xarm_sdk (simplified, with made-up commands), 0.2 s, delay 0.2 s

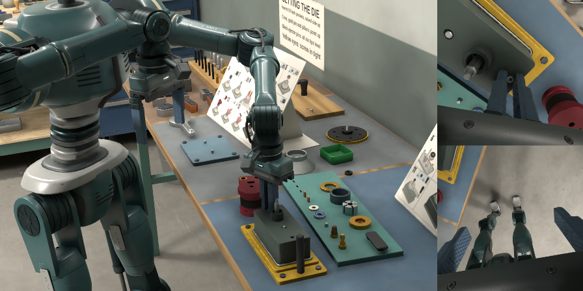R 392 -139 326, 0 0 -100, 0 -100 0, 110. L 513 67 84, 0 0 -100, -97 22 0, 10. Base. Camera 1243 -1143 832, -53 75 -39, 83 56 -6
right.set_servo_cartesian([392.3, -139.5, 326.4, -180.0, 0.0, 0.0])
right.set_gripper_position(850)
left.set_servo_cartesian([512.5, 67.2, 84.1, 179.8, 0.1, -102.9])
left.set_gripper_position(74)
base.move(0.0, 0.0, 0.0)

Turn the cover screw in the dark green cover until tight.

left.set_servo_cartesian([512.4, 66.9, 84.2, 179.8, 0.1, -113.9])
left.set_gripper_position(1)
